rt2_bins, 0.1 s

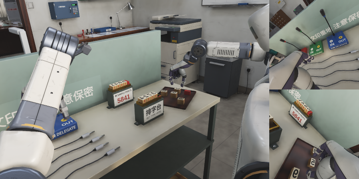R 467 -543 869, -1 1 -100, 99 -14 -1, 27, tips 15 18 124, 15 76 126, 6 44 74, -10 40 66, -21 39 60. L 619 126 1012, 0 0 -100, -100 0 0, 96, tips 15 12 123, 21 -106 124, 4 -106 125, -13 -107 122, -28 -104 102. Camera 137 462 1295, 47 -79 -40, -87 -49 -5

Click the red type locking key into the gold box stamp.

0 124 112 122 128 128 132 184 128 128 128 128 128 128 128 128 128 128 128 128 128 128 128 128 128 128 128 128 128 0 128 128 128 128 128 128 128 128 128 128 128 128 128 128 128
